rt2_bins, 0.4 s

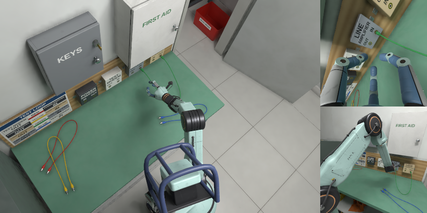R 604 -197 191, 93 0 -38, -38 0 -93, 32, tips 0 -24 147, 21 12 147, -21 12 147. Base. Camera -25 466 1677, 28 -37 -89, -61 -78 13

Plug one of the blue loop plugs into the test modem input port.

0 100 123 128 106 136 163 220 128 127 129 129 129 128 127 129 128 128 128 128
